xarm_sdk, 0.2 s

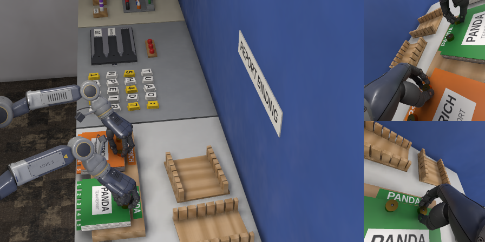R 509 -181 929, 1 0 -100, 93 -36 1, 17, tips 12 31 124, 24 61 125, 8 66 127, -10 42 57, -22 41 52. L 507 78 929, 0 0 -100, -81 59 0, 12, tips 25 -35 123, 25 -63 125, 4 -61 124, -10 -41 57, -22 -42 51. Base. Camera 520 -1451 2135, 11 81 -58, 99 -14 0
right.set_servo_cartesian([509.4, -181.4, 929.2, 179.6, -0.4, 69.0])
right.set_gripper_position(149)
right.move_thumb(12.5, 31.4, 123.9)
right.move_index(24.3, 60.5, 125.0)
right.move_middle(7.8, 65.8, 126.9)
right.move_ring(-9.6, 41.6, 56.5)
right.move_little(-21.6, 40.8, 51.5)
left.set_servo_cartesian([506.9, 78.1, 928.6, -179.9, 0.1, -126.1])
left.set_gripper_position(106)
left.move_thumb(24.8, -34.9, 123.4)
left.move_index(25.2, -63.1, 125.1)
left.move_middle(4.0, -60.6, 124.3)
left.move_ring(-9.6, -40.8, 56.8)
left.move_little(-21.8, -41.5, 51.2)
base.move(0.0, 0.0, 0.0)

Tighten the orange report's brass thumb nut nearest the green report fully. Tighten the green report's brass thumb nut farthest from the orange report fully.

right.set_servo_cartesian([508.7, -183.8, 928.6, 179.8, 0.0, 68.6])
right.set_gripper_position(11)
right.move_thumb(22.5, 55.4, 115.0)
right.move_index(22.3, 50.5, 121.0)
right.move_middle(5.8, 48.8, 118.9)
right.move_ring(-10.7, 42.2, 55.9)
right.move_little(-21.2, 40.6, 51.5)
left.set_servo_cartesian([506.9, 77.8, 929.1, -180.0, 0.1, -126.4])
left.set_gripper_position(3)
left.move_thumb(14.8, -58.9, 113.4)
left.move_index(22.2, -50.1, 121.1)
left.move_middle(5.0, -50.6, 120.3)
left.move_ring(-9.7, -40.8, 56.7)
left.move_little(-21.4, -41.4, 51.1)
base.move(0.1, 0.0, 0.0)
